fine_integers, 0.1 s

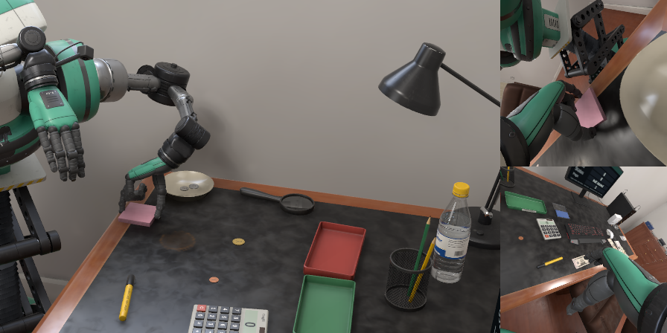R 468 45 274, 0 0 -100, 100 0 0, 96, tips 15 -12 123, 21 106 124, 4 106 125, -13 107 122, -28 104 102. L 306 277 14, 25 -26 -93, 72 70 0, 46, tips 14 -7 124, 15 -92 125, 6 -44 69, -10 -40 61, -21 -40 55. Camera 1802 -448 986, -73 50 -46, 55 84 4
46829,4501,27432,-22209,-22216,4,9600,1492,-1201,12307,2112,10563,12425,393,10631,12533,-1256,10666,12163,-2816,10434,10224,30551,27673,1374,10859,25740,-2002,4607,1366,-703,12428,1502,-9227,12533,599,-4394,6857,-988,-3994,6077,-2087,-3974,5495

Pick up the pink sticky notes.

46852,4531,27425,-22217,-22212,1,9600,1492,-1200,12307,2112,10562,12425,393,10631,12533,-1256,10666,12164,-2816,10434,10224,30572,27686,1539,10744,25785,-1984,3136,1599,-2813,12256,1672,-6732,12465,599,-4393,6643,-991,-3993,5855,-2078,-3917,5426
